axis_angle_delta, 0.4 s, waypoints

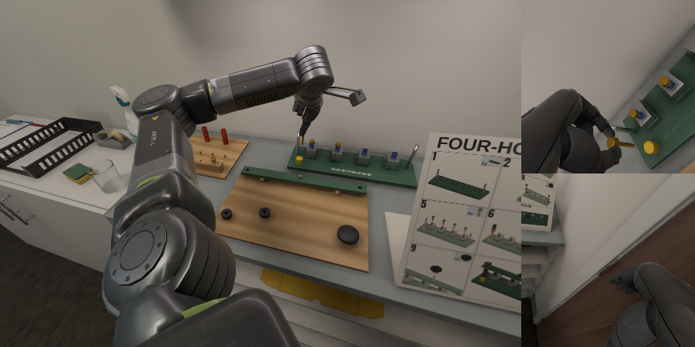R 347 -363 312, 0 0 -100, 100 0 0, 96, tips 15 -12 123, 21 106 124, 4 106 125, -13 107 122, -28 104 102. L 430 540 143, -16 19 -97, -78 -62 1, 4, tips 15 -33 124, 16 -59 125, 6 -45 63, -10 -43 56, -22 -42 51. Base. Head 62 39. Camera 72 76 492, 31 69 -66, 88 -47 -7

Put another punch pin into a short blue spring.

right position: 0.1 0.0 0.0; rotation: 0.96 0.24 0.16 0.1
left position: 12.6 -7.6 0.5; rotation: 0.02 -0.04 -1.00 9.2; gripper: 0.0; thumb: 0.1 -0.8 -0.2; index: 0.1 0.8 -0.2; middle: 0.0 0.0 0.0; ring: 0.0 0.1 0.0; little: 0.1 0.0 0.0
base: 0.0 0.0 0.0
head: -0.2 0.0
